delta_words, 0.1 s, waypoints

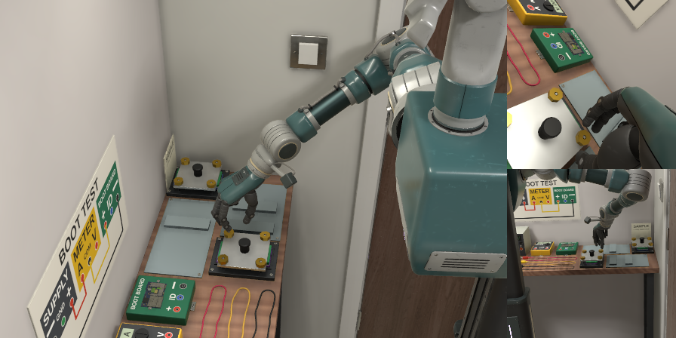R -39 1037 1121, -2 100 1, -95 -1 -32, 31, tips 14 24 124, 24 70 126, 7 70 126, -10 40 63, -21 39 58. Base. Camera 1108, 0 62 79, 100 0 0

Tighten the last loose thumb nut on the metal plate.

R right 3 away 1 ccw 6 close 1t500500500i500500500m500500500r500500501l501500501 B500500499
